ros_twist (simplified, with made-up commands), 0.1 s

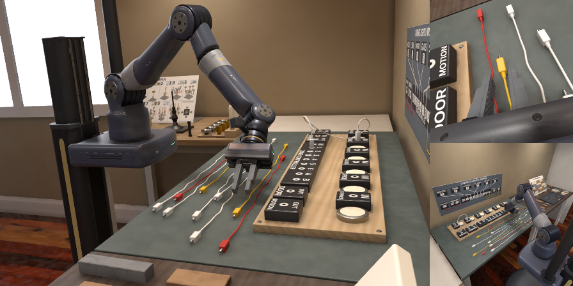R 554 -337 866, -2 -81 -59, -100 3 0, 21. Base. Camera 815 -1194 1187, -34 91 -22, 94 33 -7

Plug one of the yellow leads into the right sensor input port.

twist: {linear: {x: 0.001, y: -0.080, z: -0.027}, angular: {x: 0.00, y: 0.00, z: 0.00}}
gripper: {position: 0.021}
cmd_vel: {linear: {x: 0.000, y: 0.000}, angular: {z: 0.00}}
